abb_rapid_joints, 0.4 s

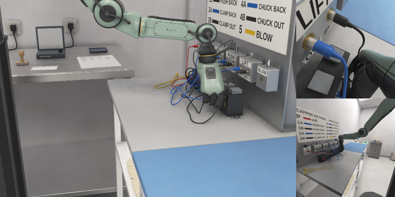R joints 12 31 53 -8 -79 91, 686 -121 34, 17 46 -87, -12 -87 -48, 0, tips 21 44 128, 25 67 131, 8 54 75, -14 52 67. Torso joints 840. Base. Camera 219 -1326 477, 17 93 -32, 98 -18 -1
MoveAbsJ [11.7,30.8,53.1,-8.1,-78.6,90.6], vmax, fine, tool0;
g_MoveTo 0.0;
Set_thumb [20.7,43.7,128.5];
Set_index [24.5,67.0,130.9];
Set_middle [8.4,53.7,75.2];
Set_ring [-13.6,52.3,66.9];
Set_torso [840.1];
Set_base [0.0,0.0,0.0];

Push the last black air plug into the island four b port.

MoveAbsJ [11.4,32.9,49.4,-8.2,-77.1,91.0], vmax, fine, tool0;
g_MoveTo 0.3;
Set_thumb [25.7,66.5,115.5];
Set_index [29.9,45.0,116.7];
Set_middle [8.3,53.7,75.3];
Set_ring [-13.6,52.3,67.0];
